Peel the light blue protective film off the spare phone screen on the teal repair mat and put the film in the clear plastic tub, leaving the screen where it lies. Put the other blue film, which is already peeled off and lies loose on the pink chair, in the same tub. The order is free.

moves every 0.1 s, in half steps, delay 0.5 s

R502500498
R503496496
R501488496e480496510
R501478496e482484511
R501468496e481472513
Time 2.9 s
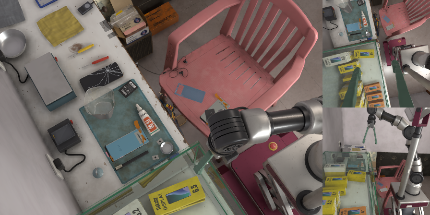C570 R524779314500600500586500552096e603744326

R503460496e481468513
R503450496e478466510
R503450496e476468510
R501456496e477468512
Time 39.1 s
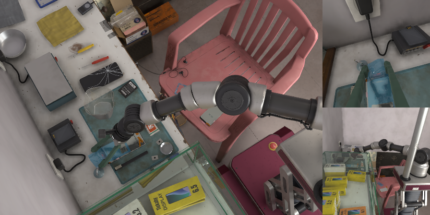C570 R425877339443576469454501589050e544791362

hold
hold
hold
hold
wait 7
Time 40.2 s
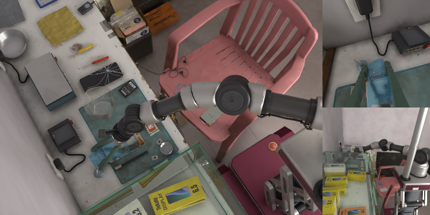C570 R425877339443576469454501589050e544791362

hold
hold
hold
hold
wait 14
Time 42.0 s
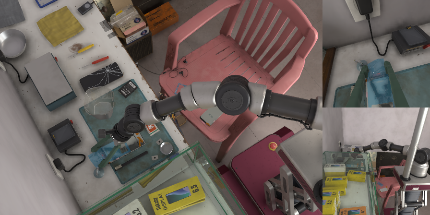C570 R425877339443576469454501589050e544791362

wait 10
R507494493502500500490
R507494493502500500490
R507494493500500500490
R507496493500500500490
R507496495500500500490
R507496495500500500490
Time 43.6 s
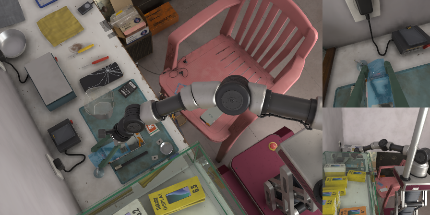C570 R425877339443576469454501589050e544791362

hold
hold
R507494493502500502490
R507494493502500502490
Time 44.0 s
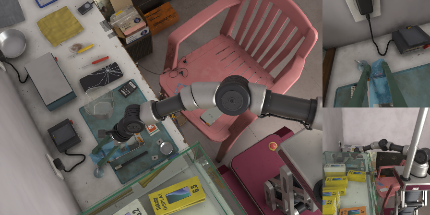C570 R425877339443576469454501589030e544791362

R507496495500500500494
R507496495500500500494
hold
hold
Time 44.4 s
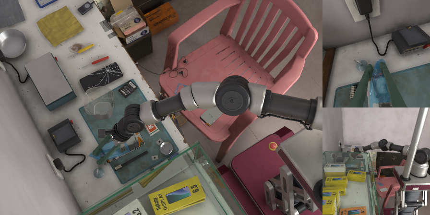C570 R425877340443577469454501589021e544792362

hold
hold
hold
hold
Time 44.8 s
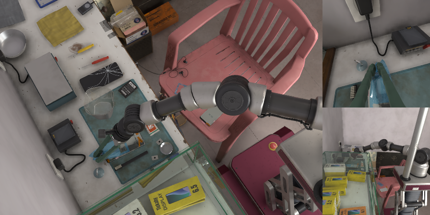C570 R425877340443576470454501589003e544791362

hold
hold
hold
hold
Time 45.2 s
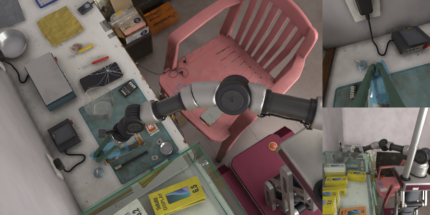C570 R425877340443576470454501589002e544791363

hold
hold
hold
hold
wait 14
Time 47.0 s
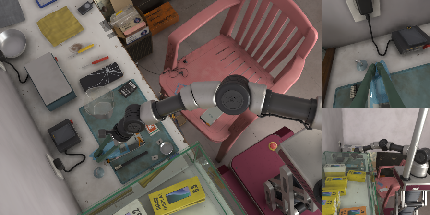C570 R425877340443576470454501589002e544791363

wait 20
R507488493
R509480494
R509468496500500500495
R510458500
R514450501
R516438503
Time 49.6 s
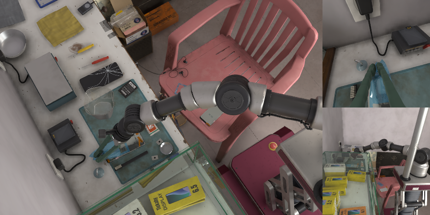C570 R425877340443576470454501589002e544791363

R519426508502504500500
R520420512502508498500
R520418514500512498500
R517420518501516496500
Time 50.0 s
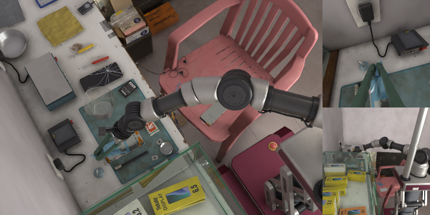C570 R426872340443576469454501589001e545786364

R515426517503518496500
R514436513503518496500
R511450508503518496500
R509460508502518498500
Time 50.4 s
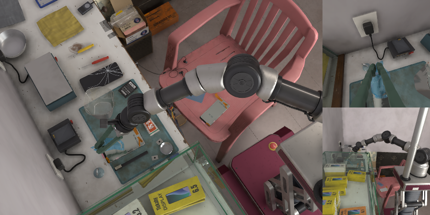C570 R429855343442577473458500591001e548770368

R506478503502512498500
hold
hold
R503500496500500500500
